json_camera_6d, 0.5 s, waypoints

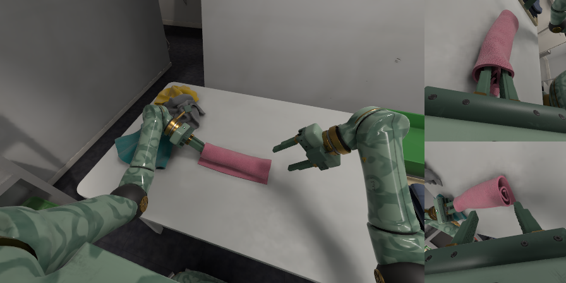R 216 49 495, -56 37 74, 66 74 13, 65. L -24 30 597, 82 56 10, -11 33 -94, 15. Base. Head 18 50. Camera 514, 0 -64 -77
{"right": {"position": [0.216, 0.049, 0.495], "rotation": [0.501, -0.558, 0.661, 0.656, 0.743, 0.130], "gripper": 0.065}, "left": {"position": [-0.024, 0.030, 0.597], "rotation": [0.559, -0.760, -0.332, -0.107, 0.330, -0.938], "gripper": 0.015}, "base": [0.000, 0.000, 0.000], "head": [0.314, 0.873]}

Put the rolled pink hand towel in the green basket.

{"right": {"position": [0.190, 0.044, 0.503], "rotation": [0.733, -0.319, 0.601, 0.485, 0.864, -0.133], "gripper": 0.073}, "left": {"position": [-0.024, 0.030, 0.597], "rotation": [0.558, -0.758, -0.336, -0.109, 0.335, -0.936], "gripper": 0.015}, "base": [0.000, 0.000, -0.001], "head": [0.312, 0.873]}
